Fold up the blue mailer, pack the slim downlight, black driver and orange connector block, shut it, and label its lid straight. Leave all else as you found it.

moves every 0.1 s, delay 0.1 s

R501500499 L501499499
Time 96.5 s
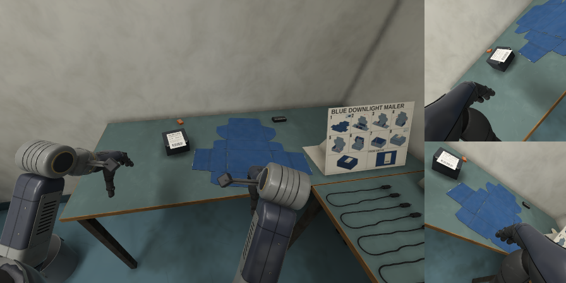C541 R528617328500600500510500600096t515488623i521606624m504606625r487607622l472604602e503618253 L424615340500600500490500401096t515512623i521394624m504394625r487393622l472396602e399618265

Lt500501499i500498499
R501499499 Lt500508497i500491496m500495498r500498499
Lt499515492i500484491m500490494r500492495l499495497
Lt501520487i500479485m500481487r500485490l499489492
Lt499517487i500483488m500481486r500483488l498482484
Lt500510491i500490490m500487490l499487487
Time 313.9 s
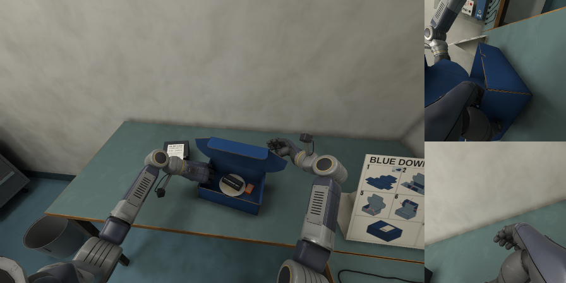C541 R552622380424554537545501589077t514500625i521591625m504592625r488592621l473593608e550629275 L490652368529583548407512534004t513465624i521446624m504445625r487445623l472443609e427626285

R483500504500485500500t500508500i500493500m500495500r500495500l500493501
R486500503500490500500t500504500m500495500r500495500 Lt505475490m501504498
R489500502500494500500t500507500i500494500m500495500r500495500l500495500
R491501501t500503500i500494500m500495500r500495500l500496500
R492500501t500507500i500494500m500495500r500495500l500495500
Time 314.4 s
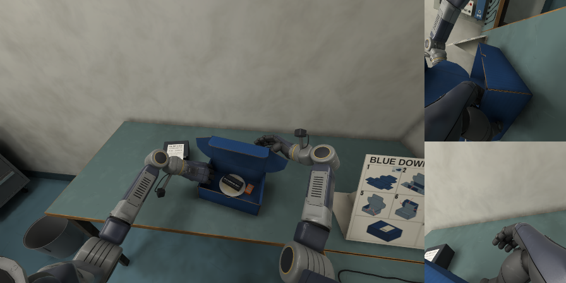C541 R542622382416553514517501599060t515508625i521583625m504584625r488585621l473585609e552624283 L490652368529583548407512535004t513465624i522446624m504445625r487445623l472443609e427626285

R493500501t500509500i500495500m500495500r500495500l500495500 Lt506475490r501506497
R494500502t500507500i500495500m500492500r500492500l500496500
R496500502t500508500i500496500m500495500r500495500l500495500
R497500501t500507500i500492500m500492500r500492500l500495500
R497500500t500504499i500496500m500495500r500495500l500495500
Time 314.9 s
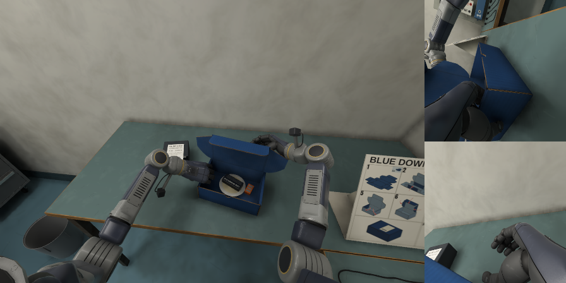C541 R539622383416553513516501599041t515519625i521574625m504575625r488575622l473577609e551624283 L490652368529583548407512535004t513465624i522446624m505445625r487445623l472443609e427626285

R497500500t500507499i500493500m500492500r500492500l499492500 Lt507475490i498511496r501507497l500504499
R497500499t500504500i500496500m500495500r500495500l499495500
Ri500496500m500495500r500495500l500495500
Rt500503500i500496500m500495500r500495500l500495500
Rt500504500i500496500m500495500r500495500l500495500
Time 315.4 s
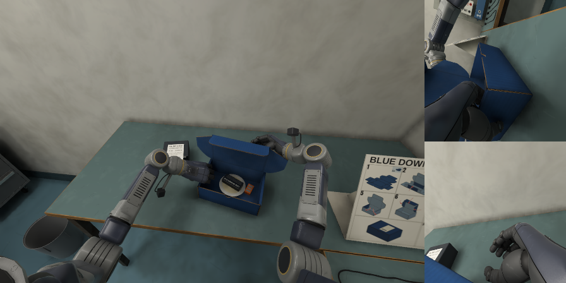C541 R537623384416553513516501599024t515527624i521566625m504566625r488566622l472569609e551624283 L490652368529583548407512535004t513465624i521446624m505445625r487445623l472443609e427626285

Rt500505500i500496500m500495500r500495500l500495500
Rt500504500i500496500m500495500r500495500l500495500 Lt508475490
Rt500504500i500496500m500495500r500495500l500495500
Rt500505500i500496500m500495500r500495500l500495500
Ri500496500m500495500r500495500l500495500
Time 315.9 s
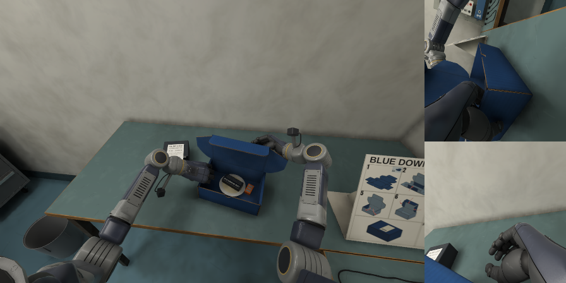C541 R537623384416553513516501599012t515532624i521560625m504558625r488558622l472560609e551624283 L490652368529583548407512535004t513465624i520446624m505445625r487445623l472443609e427626285

Rt500505500i500496500m500495500r500495500l500495500
Rt500505500i500495500m500496500r500496500l500495500 Lt509475490m499503499
Rt500505500i500495500m500497500r500497500l500497500
Rt500505500i500495500
Rt500507498i500497499m500498499
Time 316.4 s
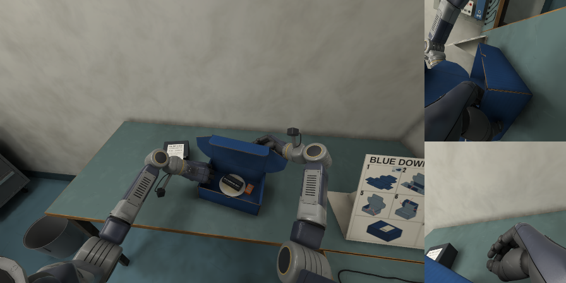C541 R537623384416553513516501599000t515540625i521553625m504551626r488552622l472553609e551624283 L490652368529583548407512535004t514465624i520446624m504445625r487445623l472443609e427626285

Rt501516493i499491496m500496497
Rt502518493i499490496m500495498
Rt501508497i499495498m500498499
Rt501502500i499497499m500499500
Rt500501499i500498499 Lt510474489i500510495r501508496l500504499
hold
R502499499t500502499m501500500r500501500 Lt510471487i499512495m501504499
